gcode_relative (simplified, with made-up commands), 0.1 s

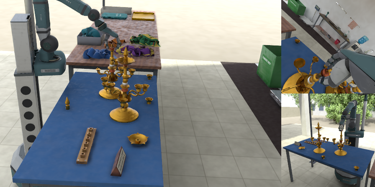R 459 -86 336, 1 1 -100, 97 -26 1, 39, tips 16 20 125, 22 74 125, 4 73 125. Base. Camera 176 -2044 931, 22 88 -42, 97 -22 4

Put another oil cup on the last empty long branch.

G91 G1 X0.0 Y0.0 Z3.0 A0.0 B0.0 C0.0 S38.7
